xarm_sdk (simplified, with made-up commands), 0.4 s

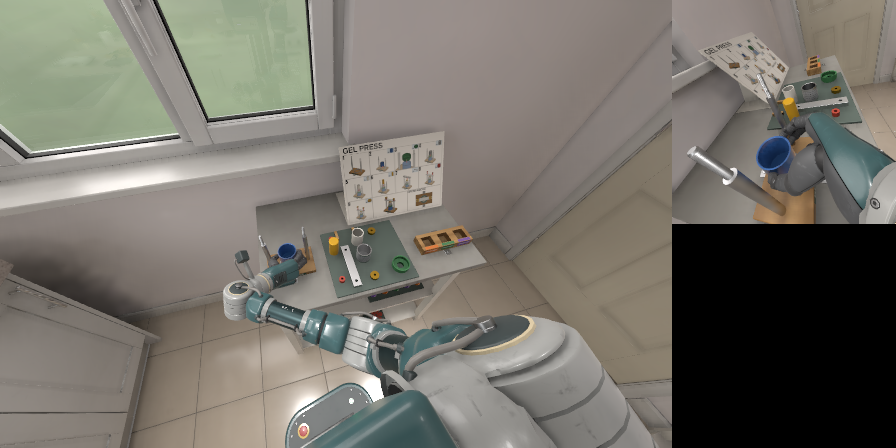R 545 -66 83, 79 -24 -56, -30 -96 -1, 52, tips 15 14 124, 23 82 125, 6 80 125, -10 42 56, -22 41 51. Base. Head -26 51. Camera 121 -35 736, 56 -28 -78, -44 -90 0
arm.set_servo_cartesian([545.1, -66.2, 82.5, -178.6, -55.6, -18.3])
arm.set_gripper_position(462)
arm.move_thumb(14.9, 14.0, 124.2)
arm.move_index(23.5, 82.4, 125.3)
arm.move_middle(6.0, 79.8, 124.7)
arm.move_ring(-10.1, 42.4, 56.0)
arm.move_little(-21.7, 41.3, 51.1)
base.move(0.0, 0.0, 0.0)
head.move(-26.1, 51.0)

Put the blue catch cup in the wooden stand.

arm.set_servo_cartesian([542.8, -67.7, 69.0, -178.6, -55.6, -18.3])
arm.set_gripper_position(329)
arm.move_thumb(15.9, 30.9, 121.3)
arm.move_index(22.7, 72.7, 124.5)
arm.move_middle(5.9, 72.6, 123.2)
arm.move_ring(-10.6, 42.0, 56.5)
arm.move_little(-21.3, 41.3, 51.1)
head.move(-26.0, 51.0)
